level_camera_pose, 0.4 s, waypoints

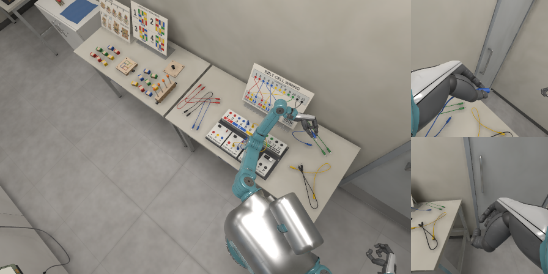R 618 1328 -37, -37 70 61, 85 0 52, 9, tips 17 30 106, 18 64 108, 6 44 74. L 407 1182 495, 33 51 -79, -93 4 -36, 0, tips 15 -37 125, 16 -59 127, 6 -45 63. Base. Camera 2387, -12 91 39, 99 13 0
R655832241463570561585500552009t500500500i500500500m500500500 L602796374533551421407504464000t500500500i500500500m500500500 B500500500

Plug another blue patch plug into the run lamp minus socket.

R654832241463570561585500552009i500500499m499500500 L583816380512580441401504485000t502481494i503519493m500500501
